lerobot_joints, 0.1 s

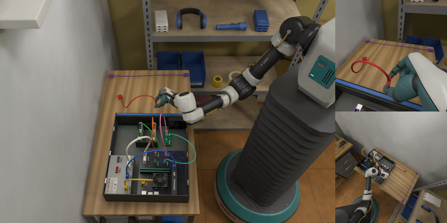R joints 19 12 80 -39 -94 134, 474 -474 162, 47 -39 -79, -63 -77 0, 8, tips 15 31 124, 15 64 125, 7 45 63, -10 43 56, -22 42 50. Torso joints 445. Base. Camera 941 210 1215, -36 -47 -81, -79 62 0
{"j1.pos": 19.2, "j2.pos": 12.3, "j3.pos": 79.8, "j4.pos": -39.4, "j5.pos": -94.3, "j6.pos": 133.6, "grip.pos": 9, "thumb_x.pos": 15.0, "thumb_y.pos": 31.1, "thumb_z.pos": 123.9, "index_x.pos": 15.0, "index_y.pos": 64.2, "index_z.pos": 125.5, "middle_x.pos": 6.6, "middle_y.pos": 44.6, "middle_z.pos": 62.9, "ring_x.pos": -10.3, "ring_y.pos": 43.0, "ring_z.pos": 56.0, "little_x.pos": -22.0, "little_y.pos": 41.8, "little_z.pos": 50.4, "t1.pos": 445.5, "forward.pos": 0.0, "left.pos": 0.0, "turn_left.pos": 0.0}

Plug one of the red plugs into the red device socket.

{"j1.pos": 25.0, "j2.pos": 8.7, "j3.pos": 69.9, "j4.pos": -43.3, "j5.pos": -90.7, "j6.pos": 136.7, "grip.pos": 0, "thumb_x.pos": 17.1, "thumb_y.pos": 51.1, "thumb_z.pos": 116.9, "index_x.pos": 18.1, "index_y.pos": 44.2, "index_z.pos": 118.7, "middle_x.pos": 6.6, "middle_y.pos": 44.7, "middle_z.pos": 62.9, "ring_x.pos": -10.7, "ring_y.pos": 42.4, "ring_z.pos": 55.8, "little_x.pos": -21.6, "little_y.pos": 41.8, "little_z.pos": 50.3, "t1.pos": 445.5, "forward.pos": 0.0, "left.pos": 0.2, "turn_left.pos": 0.0}
